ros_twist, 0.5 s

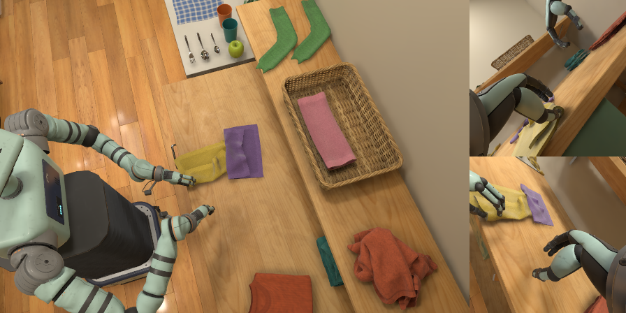R 521 -161 906, 3 2 -100, 91 42 3, 39, tips 13 13 105, 18 65 105, 3 65 105. L 500 2 832, 63 -28 -73, -67 30 -68, 28, tips 13 -19 105, 18 -60 105, 3 -59 106. Base. Camera 599 -460 2130, 8 37 -93, 96 -29 -4

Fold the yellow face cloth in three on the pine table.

right_twist: {linear: {x: 0.000, y: 0.000, z: 0.000}, angular: {x: 0.00, y: 0.00, z: 0.00}}
right_gripper: {position: 0.039}
right_thumb: {thumb_x: 0.000, thumb_y: 0.000, thumb_z: 0.000}
right_index: {index_x: 0.000, index_y: 0.000, index_z: 0.000}
right_middle: {middle_x: 0.000, middle_y: 0.000, middle_z: 0.000}
left_twist: {linear: {x: -0.010, y: 0.024, z: 0.024}, angular: {x: 0.15, y: 0.34, z: 0.08}}
left_gripper: {position: 0.028}
left_thumb: {thumb_x: 0.000, thumb_y: 0.000, thumb_z: 0.000}
left_index: {index_x: 0.000, index_y: 0.000, index_z: 0.000}
left_middle: {middle_x: 0.000, middle_y: 0.000, middle_z: 0.000}
cmd_vel: {linear: {x: 0.000, y: 0.000}, angular: {z: 0.000}}
